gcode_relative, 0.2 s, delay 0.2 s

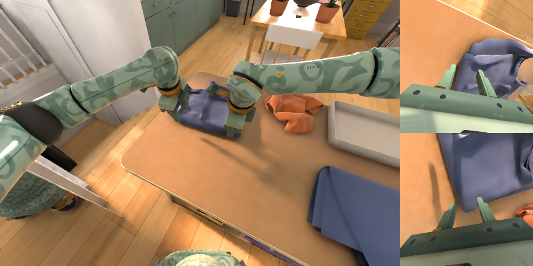R 526 -110 52, 21 -4 -98, 92 -34 21, 49. L 589 70 54, 19 -12 -98, 92 -34 21, 48. Base. Head 0 53. Camera 185 0 462, 61 0 -80, 0 -100 0

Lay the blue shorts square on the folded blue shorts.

T1 G91 G1 X0.4 Y-1.2 Z-12.1
T2 G91 G1 X0.5 Y-0.6 Z-11.2
